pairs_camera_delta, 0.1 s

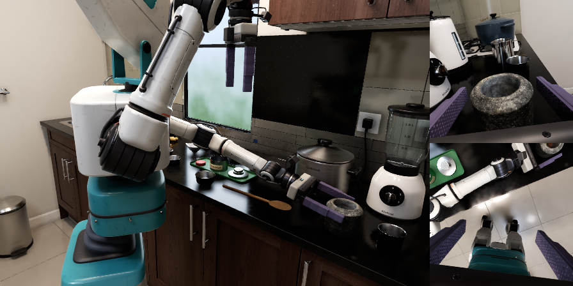R 68 -172 852, -2 96 29, 30 28 -91, 128. L 401 202 885, 78 39 -49, -60 22 -77, 126. Base. Camera 511, 2 -96 -29

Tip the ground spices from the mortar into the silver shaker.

R: position x=+0 y=+0 z=+0 | L: position x=+12 y=+22 z=-2 | base forward=+0 left=+0 turn_left=+0.0
